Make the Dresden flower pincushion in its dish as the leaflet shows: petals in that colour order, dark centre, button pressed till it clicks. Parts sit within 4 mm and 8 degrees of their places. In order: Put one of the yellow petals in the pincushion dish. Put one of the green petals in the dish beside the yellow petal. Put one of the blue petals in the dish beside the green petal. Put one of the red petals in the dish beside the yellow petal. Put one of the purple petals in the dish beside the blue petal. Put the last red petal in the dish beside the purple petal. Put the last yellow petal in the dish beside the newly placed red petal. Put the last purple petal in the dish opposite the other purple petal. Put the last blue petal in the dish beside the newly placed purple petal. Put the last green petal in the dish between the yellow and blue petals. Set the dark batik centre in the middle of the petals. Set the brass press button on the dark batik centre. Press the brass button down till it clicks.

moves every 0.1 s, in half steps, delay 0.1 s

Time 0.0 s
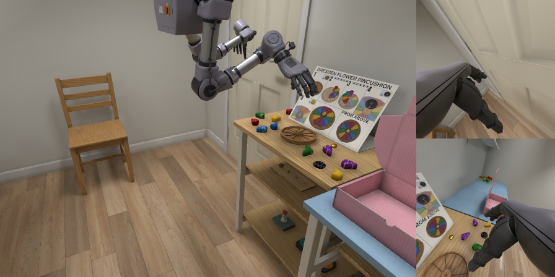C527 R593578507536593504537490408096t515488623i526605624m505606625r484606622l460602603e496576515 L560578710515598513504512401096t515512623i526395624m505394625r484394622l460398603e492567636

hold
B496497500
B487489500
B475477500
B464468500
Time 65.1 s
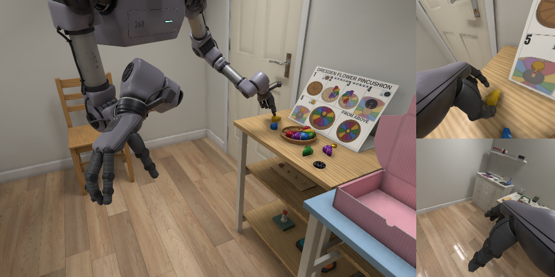C527 R460578356521593471439490422096t515488623i526605624m505606625r484606622l460602603e420576443 L584628576536592486484491402028t515483624i523424626m505457574r489460566l473462559e494546585

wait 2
L500514500
L500526500t500499501i500502500
L498534499t500495501i500505500
L500530500t500492500i499508500
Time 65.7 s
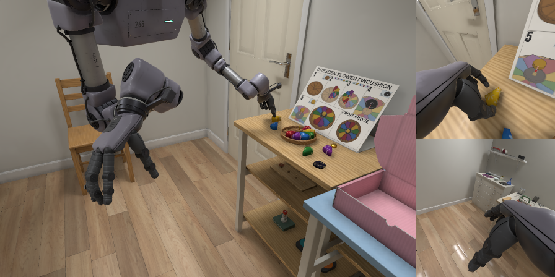C527 R460578356521593471439490422096t515488623i526605624m505606625r484606622l460602603e420576444 L584631576536592486485491402028t515483624i523424626m505457574r489460566l473462559e494549583

L500518500t500490500i499510500
Lt500495500i500505500
Lt500501500i500501500
L500502500t500497499i499505499
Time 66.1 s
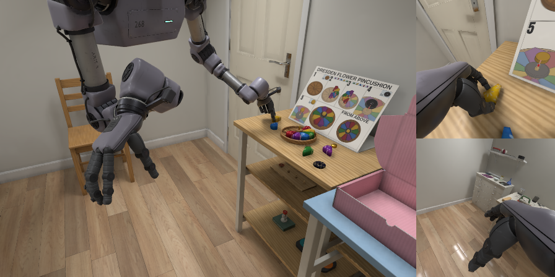C527 R460578356521593471439490422096t515488623i526605624m505606625r484606622l460602603e420576443 L584635576536592486485492402016t515476625i522432626m505457574r489460566l473462559e493552580

Lt501491498i499509497m500500497r500500497l500500498
Lt501488497i499512496
Lm500500497r500500497l500500497
Lt501488497i499511497m500500497r500500497
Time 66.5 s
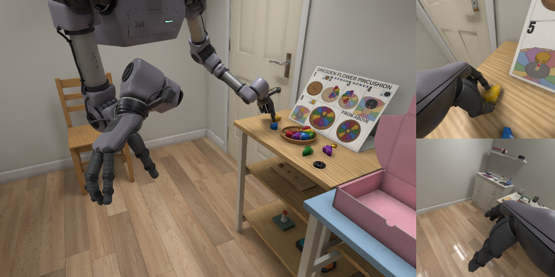C527 R460578356521593471439490422096t515488623i526605624m505606625r484606622l460602603e420576443 L584635576536592486485492402015t515475624i522434625m505457571r489460564l473462558e493552580

Lm500500497l500500498
Lm500500497r500500497l500500498
hold
L500498500t502489498m500500497r500499497l500499498
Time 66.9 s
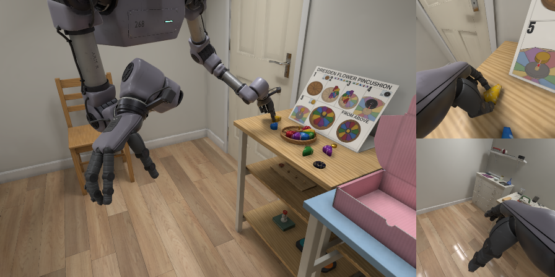C527 R460578356521593471439490422096t515488623i526605624m505606625r484606622l460602603e420576443 L584635576536592486485491402014t514475624i522434625m505457568r489460560l473462555e493552580

L500494500
L500480496m500500497r500499498l500499498
L501468485500504500500
L503458463500512500500
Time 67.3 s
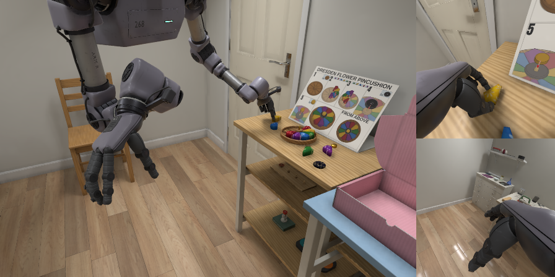C527 R460578356521593471439490422096t515488623i526605624m505606625r484606622l460602603e420576443 L584633575536592486485491402014t514475624i522434625m505457565r488459557l473461553e493551581

L507452438500522500500t503489497m500498499r500499499l500499499
L508458416500528500500
L510470404500532500500
L511486393499534502500
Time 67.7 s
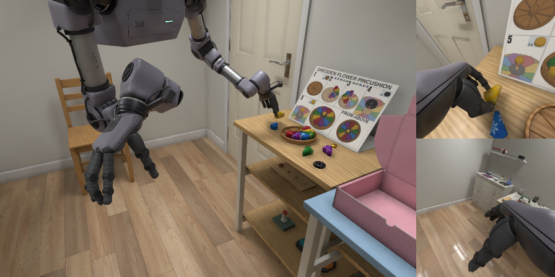C527 R460578356521593471439490422096t515488623i526605624m505606625r484606622l460602603e420576443 L585624564534592482472492404015t514475624i522434625m505455563r488458556l472460552e493549583

L511496393500534500500
L511502397500532500500
L509506410500528500500
L508506429500520500500
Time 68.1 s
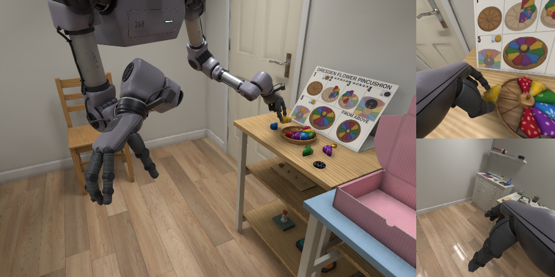C527 R460578356521593471439489422096t515488623i526605624m505606625r484606622l460602603e420576444 L587623543528593475450492414015t515475624i522434625m505455563r488458556l472460551e490560572

L505504448498512499500
L502502474
L500502491
hold
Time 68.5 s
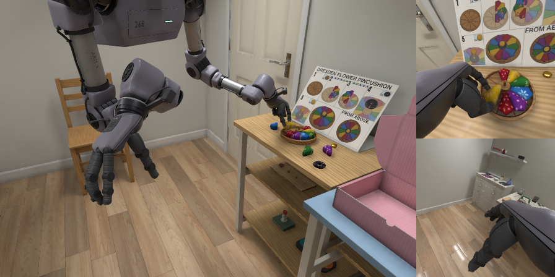C527 R460578356521593471439490422096t515488623i526605624m505606625r484606622l460602603e420576444 L588623531526592472442492419015t515475624i522434625m505455563r488458556l472460551e488566562

hold
hold
L500510500500502500500
L500518500
L500524500
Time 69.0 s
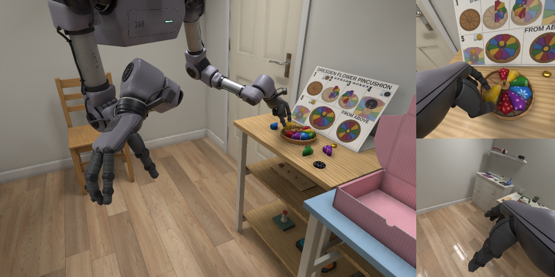C527 R460578356521593471439490422096t515488623i526605624m505606625r484606622l460602603e420576443 L587624531526592472442492419015t515475624i522434625m505455563r488458556l472460551e488566562

L500526500
L500526500
L500522500t502491498i499508498
L500514500t501497500i500503500
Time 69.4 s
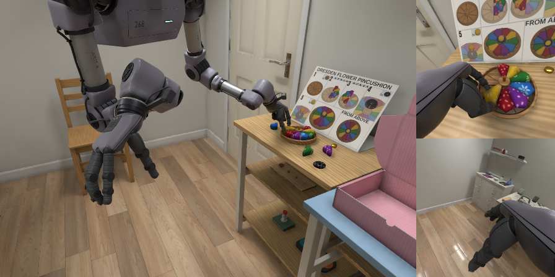C527 R460578356521593471439490422096t515488623i526605624m505606625r484606622l460602603e420576443 L587629531526592472441492419015t515475624i522434625m505455563r488458556l472460551e487567559

Lt500501500i500499500
L500502500
Lt500501500
Lt500501500i500499500
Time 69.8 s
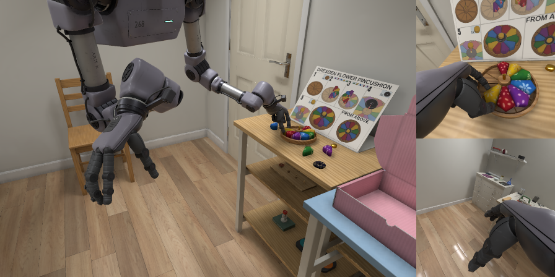C527 R460578356521593471439490422096t515488623i526605624m505606625r484606622l460602603e420576443 L587631531526592472441492419018t515476624i522433626m505455563r488458556l472460551e487568558

Lt500502500i500498500
L500498500t500502500i500498500
L501484498i500498500m500501502r500501502l500501501
L505470496i500498500m500501505r500501505l500501504
L520458479503502499500t500504500i500495500m500502507r500502506l500501504
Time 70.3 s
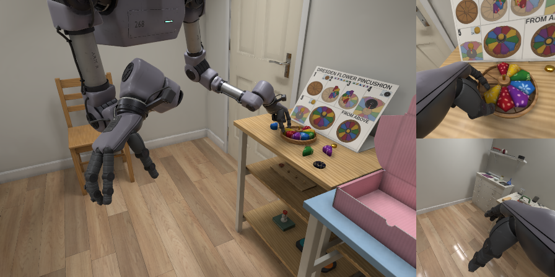C527 R460578356521593471439490422096t515488623i526605624m505606625r484606622l460602603e420576443 L588629531526592472441492419021t514479624i523430626m505456564r488458557l472461552e487568559

L537456459505504496500t501505500i501494500m500501507r500501506l500501505
L553462438506508492500m500500506r500501505l500501504
L562472429507508490500t500502500l500501503
L567484424509508491500
